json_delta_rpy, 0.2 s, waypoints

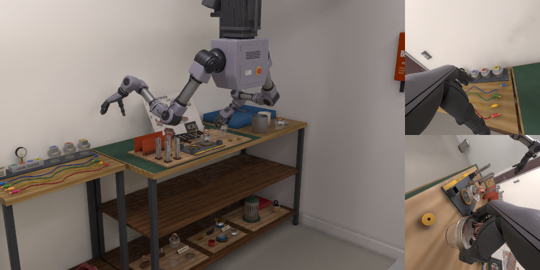R 458 -391 116, 42 -1 -91, 2 100 0, 75, tips 15 5 124, 25 96 127, 5 95 125, -15 93 122, -37 90 109. L 578 428 327, 12 -3 -99, -83 -55 -9, 96, tips 15 12 123, 26 -105 124, 5 -106 125, -16 -106 122, -40 -102 103. Base. Camera -1474 1831 897, 66 -69 -28, -72 -69 0

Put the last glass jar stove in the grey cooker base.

{"right": {"position": {"x": 2.8, "y": 3.2, "z": 37.0}, "rotation": {"roll": 0.0, "pitch": 0.0, "yaw": -8.0}, "grip": 0.63, "thumb": {"thumb_x": 1.0, "thumb_y": 19.5, "thumb_z": -1.2}, "index": {"index_x": 0.1, "index_y": -5.6, "index_z": 1.0}, "middle": {"middle_x": 0.0, "middle_y": -11.4, "middle_z": -0.8}, "ring": {"ring_x": -0.3, "ring_y": -0.2, "ring_z": 0.0}, "little": {"little_x": -0.3, "little_y": 1.5, "little_z": -0.1}}, "left": {"position": {"x": -0.2, "y": -0.2, "z": -0.2}}}
